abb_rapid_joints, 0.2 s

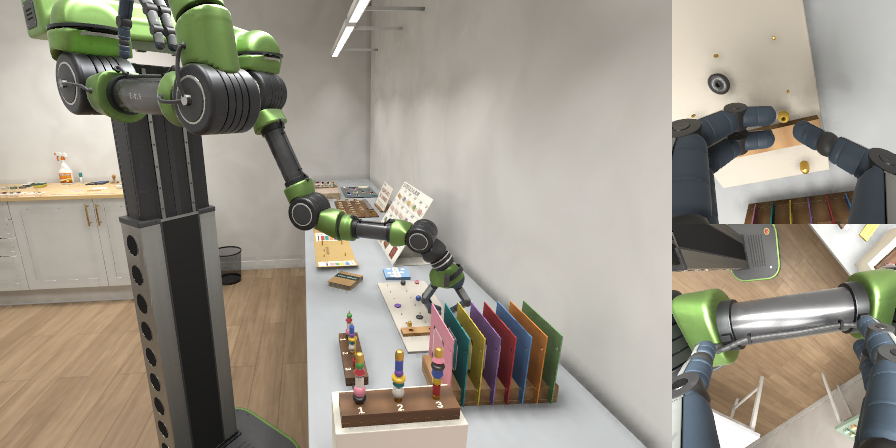R joints -2 78 129 -2 113 1, 267 -211 1560, 0 0 -100, 100 0 0, 126, tips 0 -75 146, 12 74 147, -12 74 147. L joints 11 18 72 -9 -51 -166, 635 344 901, 0 0 -100, 93 37 0, 14, tips 0 16 129, 12 -15 130, -12 -15 130. Torso joints 762. Base. Camera 983 -590 1437, -59 76 -27, 79 61 -1
T_ROB_R: MoveAbsJ [-2.1,77.8,129.2,-1.6,113.1,1.0], vmax, fine, tool0;
T_ROB_R: g_MoveTo 126.1;
T_ROB_R: Set_thumb [0.0,-74.8,145.6];
T_ROB_R: Set_index [11.5,73.6,146.7];
T_ROB_R: Set_middle [-11.5,73.6,146.7];
T_ROB_L: MoveAbsJ [11.2,18.4,72.2,-8.9,-51.4,-166.2], vmax, fine, tool0;
T_ROB_L: g_MoveTo 13.9;
T_ROB_L: Set_thumb [0.0,16.1,129.2];
T_ROB_L: Set_index [11.5,-15.0,130.3];
T_ROB_L: Set_middle [-11.5,-14.7,130.3];
Set_torso [762.0];
Set_base [0.0,0.0,0.0];

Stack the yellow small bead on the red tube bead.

T_ROB_L: MoveAbsJ [11.0,18.6,69.5,-9.3,-49.1,-165.5], vmax, fine, tool0;
T_ROB_L: g_MoveTo 14.1;
T_ROB_L: Set_thumb [0.0,16.3,129.3];
T_ROB_L: Set_index [11.5,-15.4,130.4];
T_ROB_L: Set_middle [-11.5,-14.6,130.4];
Set_base [0.0,-0.3,0.0];
